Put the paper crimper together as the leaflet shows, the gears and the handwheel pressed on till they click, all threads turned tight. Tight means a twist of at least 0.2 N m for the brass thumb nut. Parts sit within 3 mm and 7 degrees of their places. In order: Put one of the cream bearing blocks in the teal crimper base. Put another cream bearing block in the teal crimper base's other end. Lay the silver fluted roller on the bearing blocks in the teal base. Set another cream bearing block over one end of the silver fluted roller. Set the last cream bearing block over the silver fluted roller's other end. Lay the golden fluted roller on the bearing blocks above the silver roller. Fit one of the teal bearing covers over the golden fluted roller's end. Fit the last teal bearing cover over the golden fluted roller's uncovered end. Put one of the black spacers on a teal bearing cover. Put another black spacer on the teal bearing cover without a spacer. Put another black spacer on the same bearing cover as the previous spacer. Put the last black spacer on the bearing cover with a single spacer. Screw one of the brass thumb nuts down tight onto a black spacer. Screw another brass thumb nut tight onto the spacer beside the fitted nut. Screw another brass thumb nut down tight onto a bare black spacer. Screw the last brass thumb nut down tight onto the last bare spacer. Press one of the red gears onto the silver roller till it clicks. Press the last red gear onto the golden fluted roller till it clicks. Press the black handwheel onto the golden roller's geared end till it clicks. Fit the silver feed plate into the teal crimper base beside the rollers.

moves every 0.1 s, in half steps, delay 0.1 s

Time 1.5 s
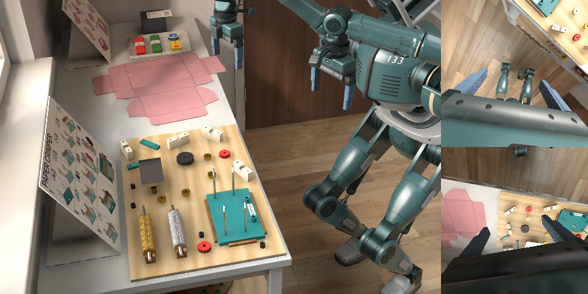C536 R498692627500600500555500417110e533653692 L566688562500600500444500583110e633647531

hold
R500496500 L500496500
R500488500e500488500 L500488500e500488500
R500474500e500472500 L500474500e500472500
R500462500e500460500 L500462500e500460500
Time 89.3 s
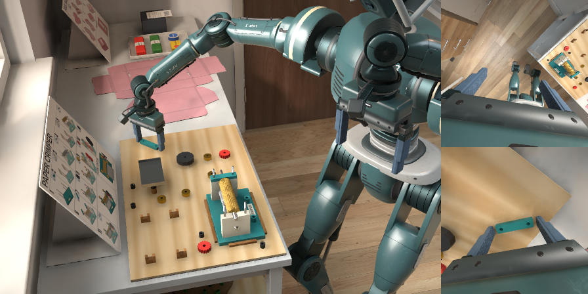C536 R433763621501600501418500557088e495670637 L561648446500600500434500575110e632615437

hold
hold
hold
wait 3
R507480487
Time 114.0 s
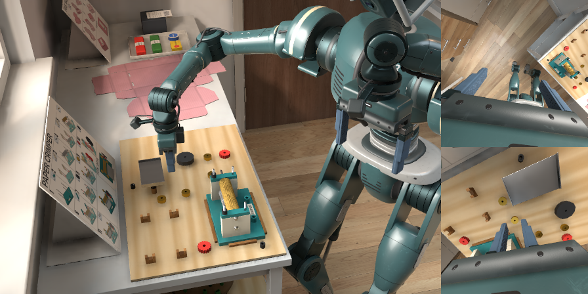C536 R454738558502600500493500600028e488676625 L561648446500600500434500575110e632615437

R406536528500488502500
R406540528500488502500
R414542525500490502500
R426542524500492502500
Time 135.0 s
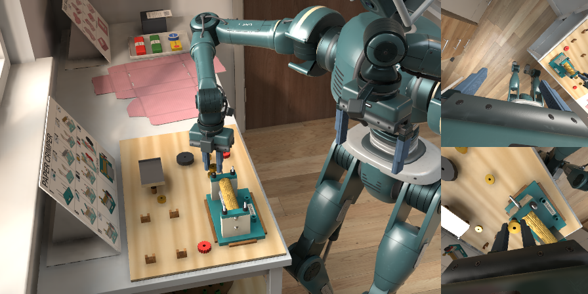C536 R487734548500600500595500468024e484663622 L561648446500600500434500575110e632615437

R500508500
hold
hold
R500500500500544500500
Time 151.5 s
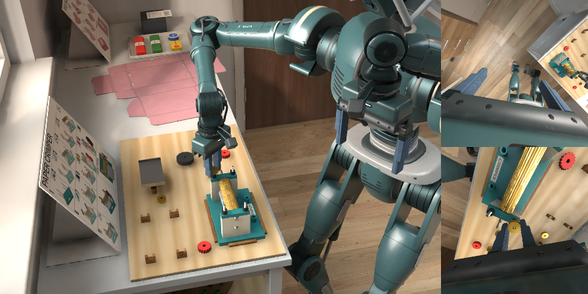C536 R487736548499600501430500429024e485666621 L561648446500600500434500575110e632615437

R502500500500614500500e500500500
R502500500500612500500
R502500500500612500500
R502500500500612500500
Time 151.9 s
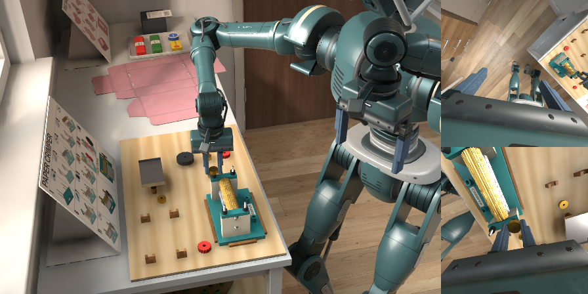C536 R487736548500600502400500504024e485666621 L561648446500600500434500575110e632614437

R502500500500612500500
R502500500500612500500e500500504
R502500500500612500500
R500500500500614500500
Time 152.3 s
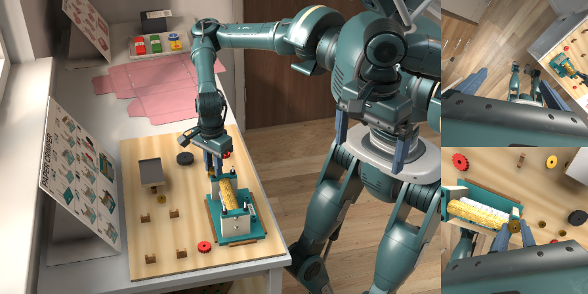C536 R487736548501600501434500575024e485667622 L561648446500600500434500575110e632615437

R500500498500614500500
R500500498500612500500
R500500498500612500500e500500502
R500500500500614500500
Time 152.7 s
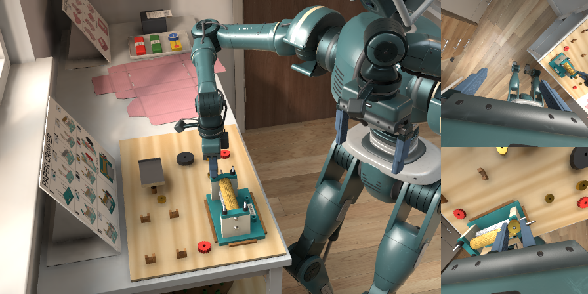C536 R487736548501600500510500599024e485669622 L561648446500600500434500575110e632615437

R500500500500614500500
R500500500500612500500
R500500500500604500500e500498498
R500500500500566500500
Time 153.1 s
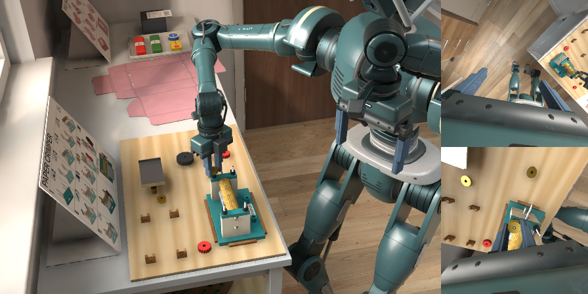C536 R487736548501600499580500560024e485669622 L561648446500600500434500575110e632615437

R500500500500526500500
hold
hold
R500500500500500500510
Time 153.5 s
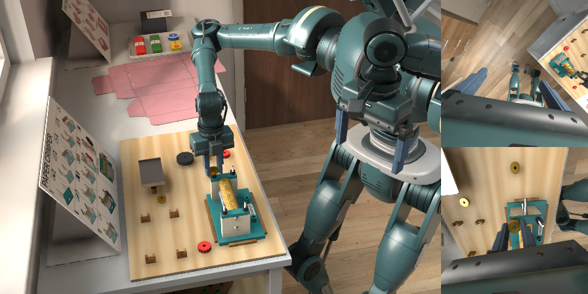C536 R487736548500600499594500534024e485669622 L561648446500600500434500575110e632615437

R500500500500500500508
hold
hold
R500500500500492500500
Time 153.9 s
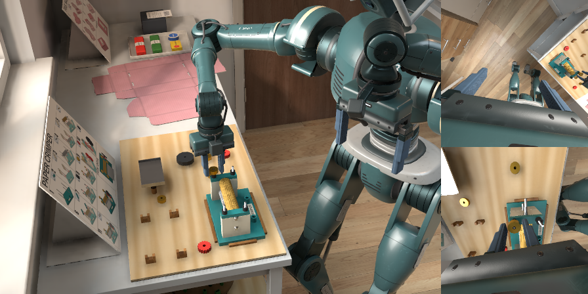C536 R487736548500600499594500534032e485669622 L561648446500600500434500575110e632615437

R500500500500454500500
R500500500500414500500
R500500500500392500500
R502500502500388500500
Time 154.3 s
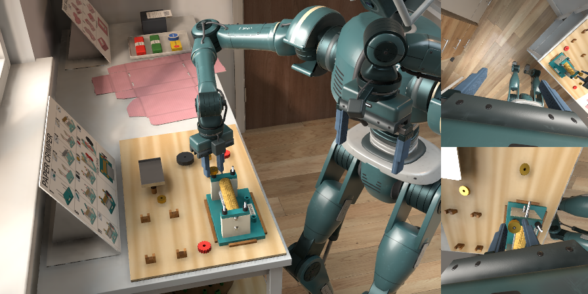C536 R487736548501600500579500562032e485669622 L561648446500600500434500575110e632615437

R502500502500388502500
R500500502500386502500
R500500500500386500500e498492498
R500500500500386500500
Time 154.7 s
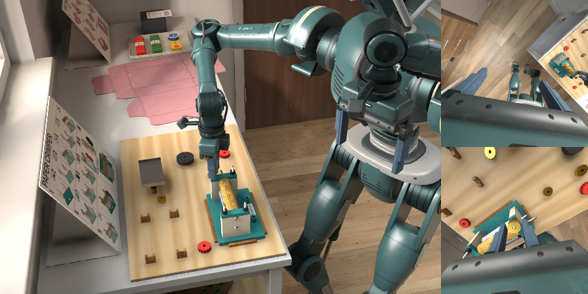C536 R487736548500600500509500600032e485669622 L561648446500600500434500575110e632615437

R498500500500388500500
R500500502500388500500
R500500502500388500500
R500500502500386500500
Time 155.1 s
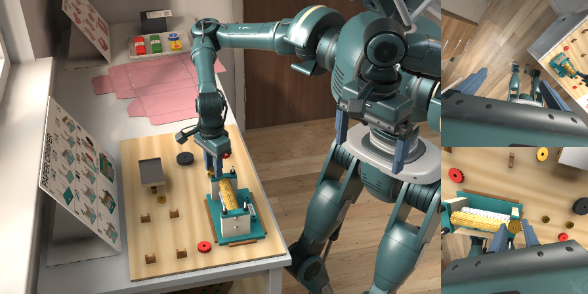C536 R487736548501600501433500574032e485668622 L561648446500600500434500575110e632614437

R498500500500388500500e498492500
R498500500500388500500
R498500500500386500500
R500500500500386500500
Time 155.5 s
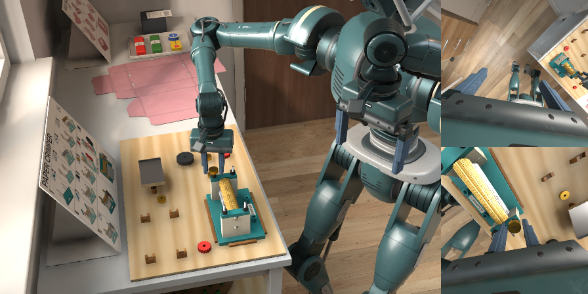C536 R487736548500600501400500501032e485667622 L561648446500600500434500575110e632615437

R498500500500386500500
R498500500500388500500e498490496
R498500498500388500500
R500498498500386500500
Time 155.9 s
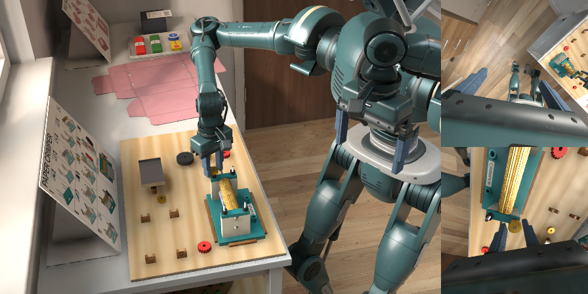C536 R487736549499600501431500428032e485666621 L561648446500600500434500575110e632615437

R500500500500388500500
R500500500500386500500
R500500498500386500500
R500500498500388500500
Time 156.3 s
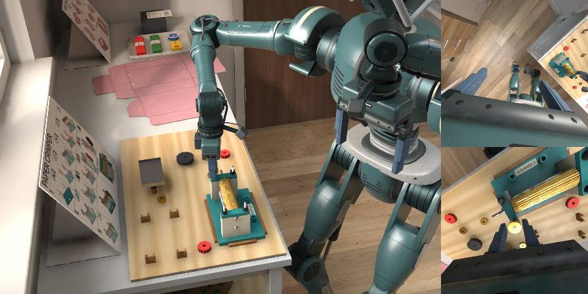C536 R486736548499600500507500400032e485665622 L561648446500600500434500575110e632615437

R500500498500388500500
R500500500500388500500e498488498
R502500500500388500500
R502500498500396500500
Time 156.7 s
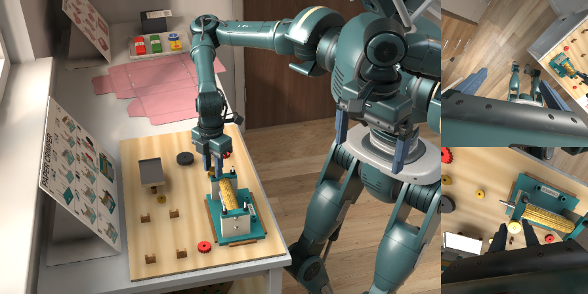C536 R486736548500600500578500437032e484664621 L561648446500600500434500575110e632615437

R502500500500432500500
hold
hold
hold
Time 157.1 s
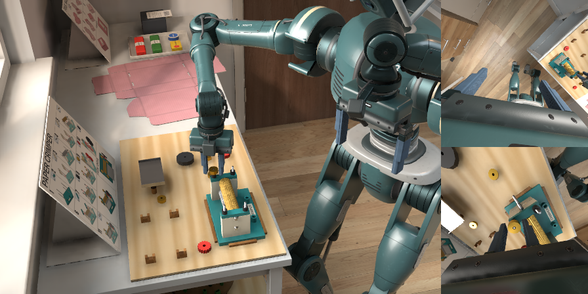C536 R487736548500600499598500483032e484664621 L561648446500600500434500575110e632615437

R500500500500500500481
hold
hold
R500500500
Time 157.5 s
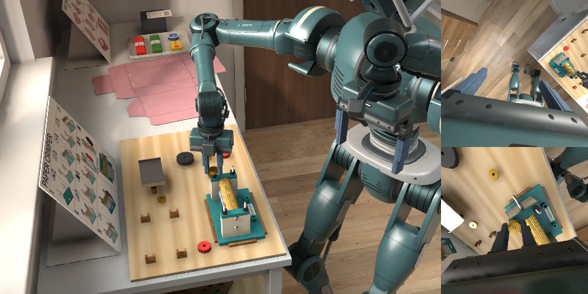C536 R487736548500600499598500483025e484664621 L561648446500600500434500575110e632615437

R500500500500526500500
R498500500500570500500
R498500500500600500500
R498500500500610500500
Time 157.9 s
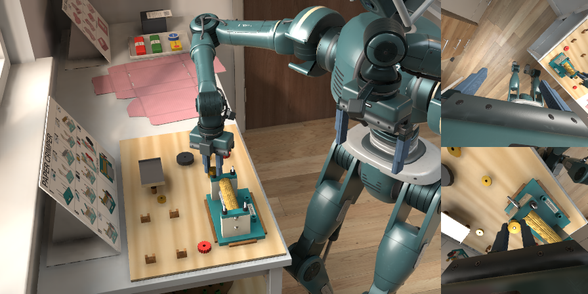C536 R487736548500600499588500452024e484664621 L561648446500600500434500575110e632615437

R498500500500614500500
R500500500500614500500
R500500502500614500500e500500498
R500500502500614500500
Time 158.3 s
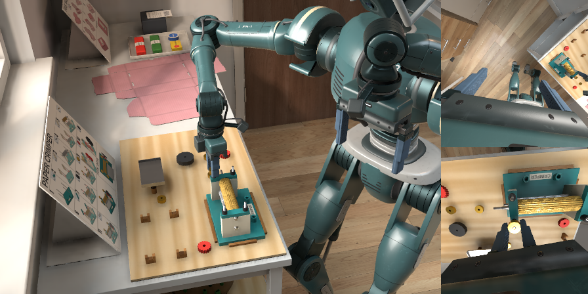C536 R487736548499600500535500406024e485665622 L561648446500600500434500575110e632615437

R500500502500612500500
R500500502500614500500
R500500502500614500500
R500500502500612500500e500500502
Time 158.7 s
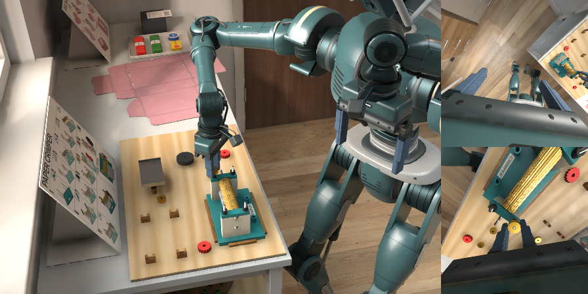C536 R487736548499600501445500416024e485666621 L561648446500600500434500575110e632615437

R500500502500612500500
R500500502500614500500
R502500500500612500500
R502500500500612500500e500500502
